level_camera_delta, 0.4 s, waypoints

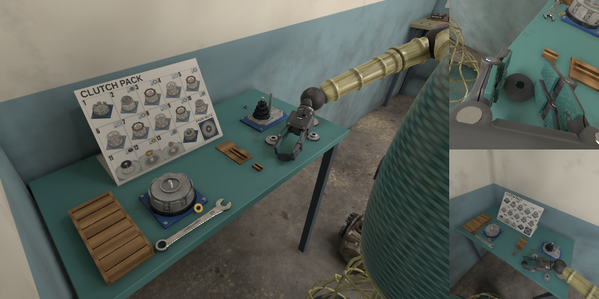R 203 560 733, -50 44 -75, -83 1 56, 45. Base. Camera 597, 0 60 80, 100 1 0

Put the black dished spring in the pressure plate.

R433449464500496500494 B500500500
